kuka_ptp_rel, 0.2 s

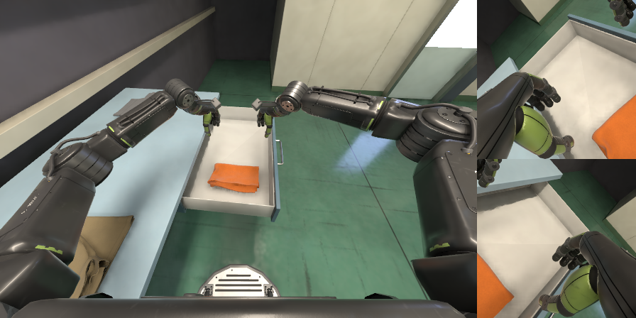R joints 94 31 -99 81 71 -52 45, 629 -103 962, 1 6 -100, 97 26 2, 54, tips 15 12 125, 21 81 125, 4 81 125, -12 82 122, -27 84 110. L joints 74 28 -65 77 59 -67 26, 634 108 961, -1 -5 -100, -94 34 -1, 54, tips 15 -12 124, 21 -81 125, 4 -82 125, -12 -82 121, -27 -84 109. Torso joints 410. Base. Head 0 49. Camera 103 0 1376, 66 0 -75, 0 -100 0

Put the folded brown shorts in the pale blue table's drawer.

R: GRIP(53.8)
L: PTP_REL {A1 -0.04, A2 0.09, A3 0.01, A4 0.22, A5 -0.04, A6 -0.05, A7 0.12}
L: GRIP(54.5)
SET_base({forward 0.0, left 0.0, turn_left 0.07})
